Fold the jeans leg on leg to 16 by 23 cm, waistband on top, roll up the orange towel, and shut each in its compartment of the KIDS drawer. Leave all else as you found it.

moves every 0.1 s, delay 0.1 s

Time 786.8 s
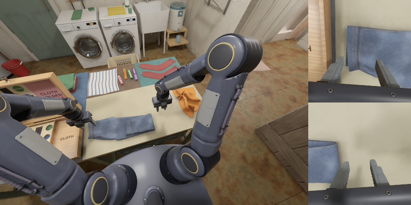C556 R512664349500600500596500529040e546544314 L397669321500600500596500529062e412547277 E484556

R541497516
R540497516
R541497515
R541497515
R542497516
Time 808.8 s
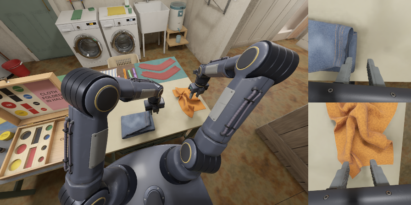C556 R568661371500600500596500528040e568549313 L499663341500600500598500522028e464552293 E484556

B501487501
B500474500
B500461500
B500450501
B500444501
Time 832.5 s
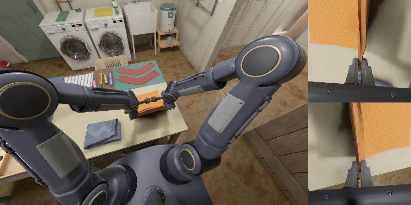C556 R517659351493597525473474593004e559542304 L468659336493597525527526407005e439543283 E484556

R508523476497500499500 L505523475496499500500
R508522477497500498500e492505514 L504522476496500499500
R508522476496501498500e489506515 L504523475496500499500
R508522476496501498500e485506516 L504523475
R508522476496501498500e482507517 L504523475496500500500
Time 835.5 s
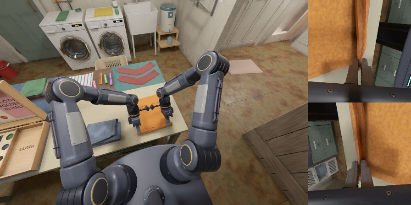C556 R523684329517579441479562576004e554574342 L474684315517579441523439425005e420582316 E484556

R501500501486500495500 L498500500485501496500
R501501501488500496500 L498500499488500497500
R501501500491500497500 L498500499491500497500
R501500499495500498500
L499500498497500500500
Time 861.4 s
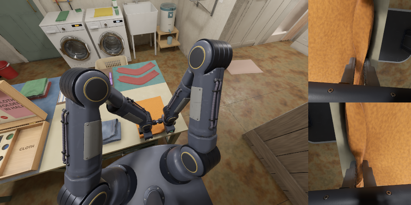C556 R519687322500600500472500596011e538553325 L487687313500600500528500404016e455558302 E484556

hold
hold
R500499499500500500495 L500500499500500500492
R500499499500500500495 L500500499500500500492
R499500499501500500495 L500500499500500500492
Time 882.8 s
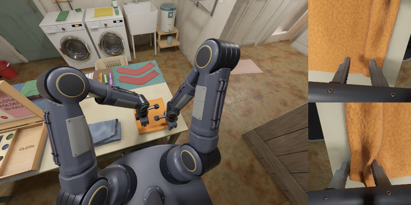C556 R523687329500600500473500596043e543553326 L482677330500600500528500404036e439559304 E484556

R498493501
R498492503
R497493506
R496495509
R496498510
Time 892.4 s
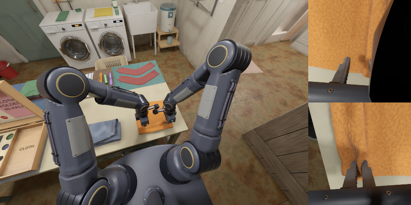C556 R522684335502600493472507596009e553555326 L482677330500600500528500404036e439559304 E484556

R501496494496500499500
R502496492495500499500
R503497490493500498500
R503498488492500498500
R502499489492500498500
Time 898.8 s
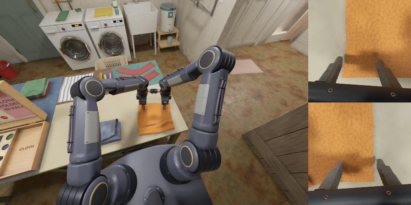C556 R517685369500600496499504600066e552565336 L479685369500600496498496400066e438583320 E484556

R499502498
hold
hold
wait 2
R500498499
hold
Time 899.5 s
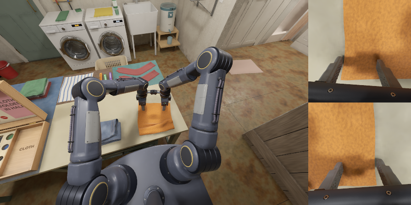C556 R517687369500600496499504600066e551566337 L479686369500600496497496400066e438585320 E484556

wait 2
R499500499 L500500499
R499501499 L500501499
R499502499 L500502499
R500502499 L499503499
R500502498 L499503498
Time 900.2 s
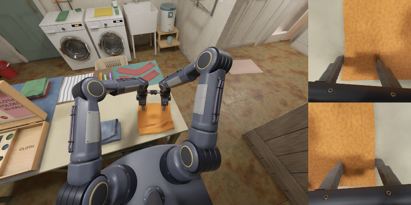C556 R517687369500600496499504600066e551566337 L479687369500600496497496400066e438585321 E484556

R500502498 L499503498
R500502499
R500502499
R499502499 L499503499
hold
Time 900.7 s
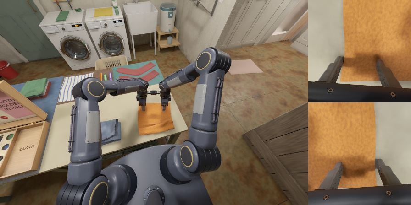C556 R517688369500600496500504600066e551567338 L479688370500600496497496400066e438585321 E484556

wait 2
R500502499500500500497 L499502498500500500497
hold
R500501498
R500501498501500500496 L500502498499500500508
R499502498500500500508 L499502497499500500497
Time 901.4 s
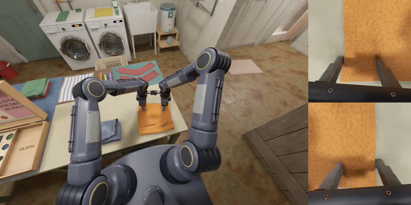C556 R517688369500600496499504600066e551567338 L479688370500600497497497400064e438585321 E484556

R499501499500500500497
hold
R500502499501500500500
R500502499501500500496
L500502498499500500497
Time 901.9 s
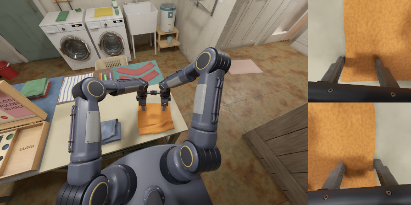C556 R517688369500600495499505600059e551567338 L479688369500600497497497400061e438585321 E484556

R500501500500500500497
L500503498499500500497
R500502500501500500497
L499502498500500500497
R500502499501500500497
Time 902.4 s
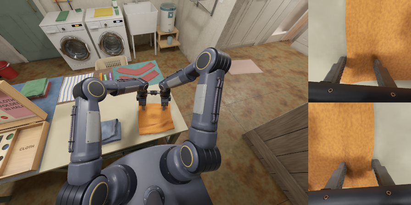C556 R517688369500600495500505600052e551567338 L479688370500600496497496400055e438585321 E484556

L499502498499500500497
R500501500501500500497
L500503498499500500497
R500502500501500500497
L500502497500500500497
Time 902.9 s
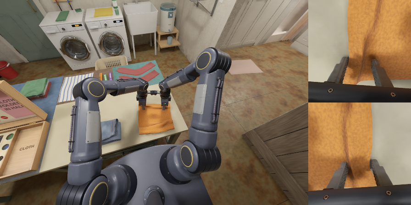C556 R517688369500600495500505600046e551567338 L479688370500600496497496400047e438585321 E484556

R500502500501500500497
L499502498499500499497
R500501500501500500497
L499503498500500500497
R500502499501500500497
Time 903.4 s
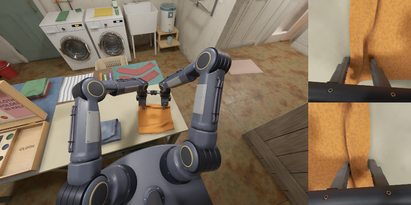C556 R517688369500600495500505600038e551567338 L479688369501600496497496400041e438585321 E484556

L500502498499500500497
R500502499501500499497 L500502498499500500500
L499503498500500500497
R500502500500500500497
L499502498500500500497
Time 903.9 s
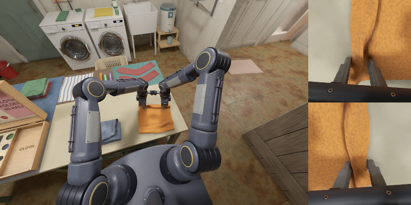C556 R517688369501600496500504600033e550567338 L479688369500600496497496400033e438585321 E484556

R500502500501500500497
L500502498499500500497
R500501500501500500497
L500503499500500500497
R500502500501500500497
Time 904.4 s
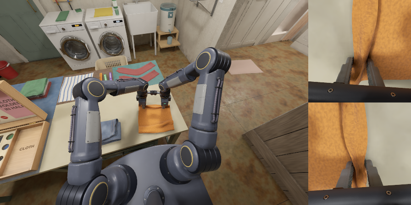C556 R517688369500600495500505600025e551567338 L479688369500600496497496400027e438585321 E484556

L499502498500500500497
R500502499500500500497
L499502499500500500497
R500502499501500500497
L499502499500500500497
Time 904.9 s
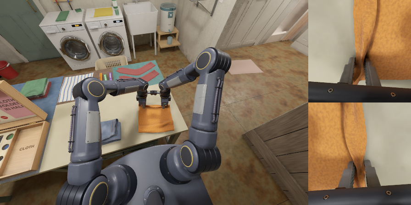C556 R517688369500600495500505600020e551567338 L479688369500600496497496400019e438585321 E484556

R500501500500500500497
R500502500500500500500 L500503498500500500497
R500502499501500500497
L499502499500500500497
R500502499500500500497
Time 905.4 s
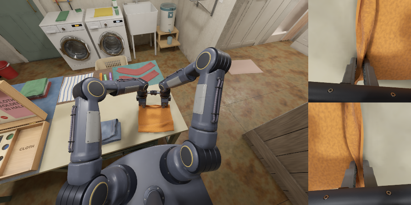C556 R517688369500600496499504600013e551567338 L479688369500600496497496400013e438585321 E484556

L499502499500500500497
hold
hold
hold
L500503498
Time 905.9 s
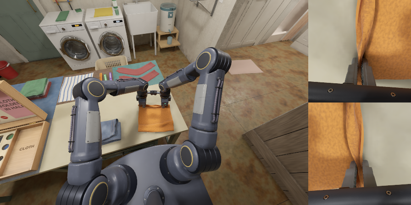C556 R517688369500600495499505600011e551567338 L479688369500600496497496400007e438586321 E484556

hold
R500502498 L499502498
L499502497
hold
R500502497
L500502497
R500501497
R500502497 L499503496
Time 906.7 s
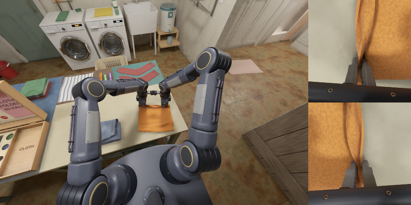C556 R517688368500600496499504600011e551567338 L479688369500600496497496400007e438585321 E484556

R500502497
R500502496 L499502496
hold
hold
R500502497 L499503496
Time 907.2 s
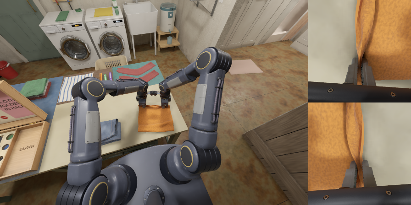C556 R516688368500600496499504600011e551566338 L479688368500600496497496400007e438585321 E484556

hold
R500501497 L499502496
R500502497
R500502497
L499502497
R500502497
L499502496
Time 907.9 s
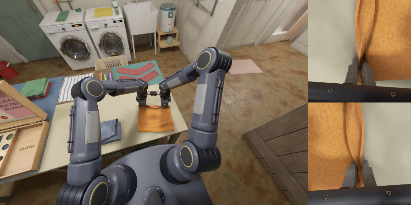C556 R516688367500600496499504600011e551566337 L479688368500600496497496400007e438584320 E484556

R500502497
R500502496
L500503497
hold
R501501497 L499502496
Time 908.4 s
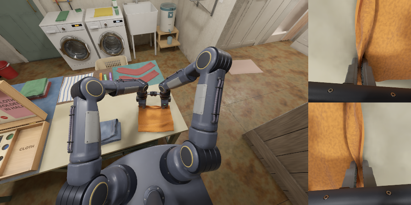C556 R516688367500600496499504600011e551566337 L479688367500600496497496400007e437584320 E484556

hold
R500502497
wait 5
R500502498500500500495
R500502498500500500495
R500501498500500500495
hold
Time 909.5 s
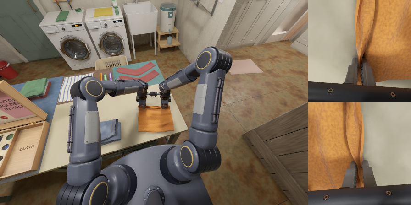C556 R516688366500600496499504600011e551566337 L479688367500600496497496400007e437584320 E484556

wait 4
R500499499
hold
hold
hold
R500500499500500500540
R500500499500500500540
R500500499500500500540
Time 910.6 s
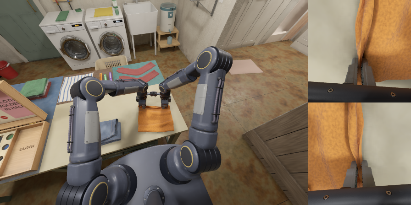C556 R516688366500600496499504600008e551566337 L479688367500600496497496400007e437584320 E484556

R500500499500500500540
R499500499500500500540
R499500499500500500527
hold
hold
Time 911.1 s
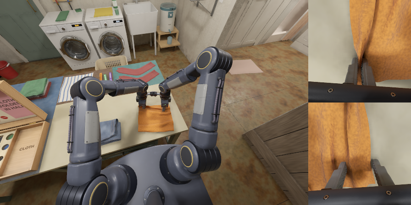C556 R516688366500600495499505600058e551566337 L479688367500600496497496400007e437584320 E484556

hold
R500500500501501499500
R501500502
R500499503
R500498505501500500500
R500497506502500500500
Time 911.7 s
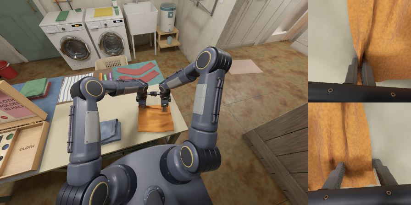C556 R517688367500600496500504600058e550566337 L479688367500600496497496400007e437584320 E484556

R500497505
R499497504
R499498503501501500500
hold
hold
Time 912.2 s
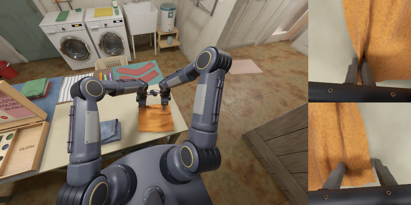C556 R517687370500600498500502600058e550566337 L479688367500600496497496400007e437584320 E484556

R498500497499497500500
R496500496499495500500
R497500497499496500500
R498499498
hold
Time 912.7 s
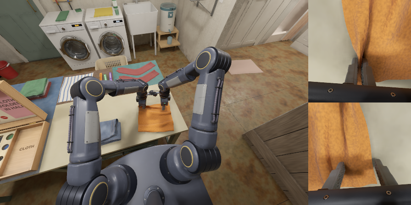C556 R516687369500600497496503600058e550566338 L479688367500600496497496400007e437584320 E484556

hold
R500500499
R500501499
R500502499
R500502499
R500502499
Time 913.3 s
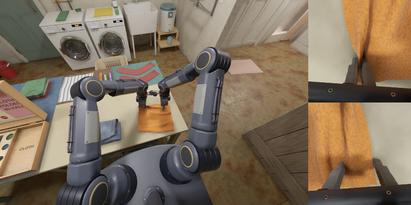C556 R516687369500600497495503600058e550567338 L479688367500600496497496400007e437584320 E484556

R500503499
hold
hold
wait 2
R500502498501500500497
R499502498501500500496
